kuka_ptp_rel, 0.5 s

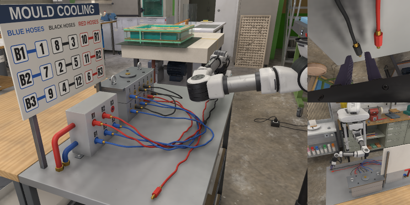R joints -11 77 86 111 -75 -70 -9, 570 -437 38, 0 -49 -87, 100 -1 0, 25. Torso joints 587. Base. Camera 424 891 489, 35 -85 -38, -93 -38 -2

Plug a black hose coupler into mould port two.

PTP_REL {A1 -0.24, A2 -1.20, A3 2.37, A4 -0.42, A5 2.04, A6 1.81, A7 -0.34}
SET_torso({t1 0.9})
